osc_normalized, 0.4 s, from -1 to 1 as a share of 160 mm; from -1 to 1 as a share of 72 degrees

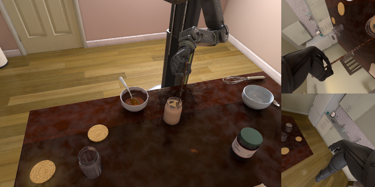R 585 22 662, 0 0 -100, 100 0 0, 81, tips 13 -10 103, 18 89 104, 3 90 105, -11 90 102, -24 88 86. L 399 469 294, 32 91 -28, -94 34 2, 0, tips 15 -32 90, 16 -44 91, 6 -38 54, -8 -35 48, -18 -35 44. Camera 875 815 743, -44 -57 -69, -80 61 1

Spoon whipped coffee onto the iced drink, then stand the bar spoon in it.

[0.000, 0.000, 0.000, 0.000, 0.000, 0.000, -1.00, 0.000, 0.000, 0.000, 0.000, 0.000, 0.000, 0.000, 0.000, 0.000, 0.000, 0.000, 0.000, 0.000, 0.000, 0.000, 0.005, 0.035, -0.118, -0.028, -0.001, 0.000, 1.00, 0.000, 0.000, 0.000, 0.000, 0.000, 0.000, 0.000, 0.000, 0.000, 0.000, 0.000, 0.000, 0.000, 0.000, 0.000]
